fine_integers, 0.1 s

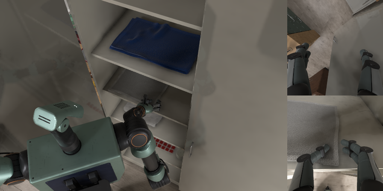R 400 -406 339, 53 -64 -55, -69 -71 15, 31, tips 0 -24 145, 12 22 146, -12 27 147. L 313 327 594, 0 0 -100, 0 -100 0, 126, tips 0 75 145, 12 -74 147, -12 -74 147. Camera -436 -177 1691, 55 -11 -83, -29 -96 -6
40049,-40633,33854,22717,-8170,11130,3097,0,-2353,14505,1151,2239,14620,-1151,2668,14674,31338,32707,59430,31405,0,-13,12610,0,7515,14544,1151,-7409,14653,-1152,-7409,14653

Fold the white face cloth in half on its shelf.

40315,-40423,33709,22772,-7858,10953,2317,0,-1955,14557,1152,1838,14670,-1151,2094,14671,31347,32730,59429,31408,0,-2,12610,0,7516,14544,1152,-7410,14652,-1151,-7410,14652
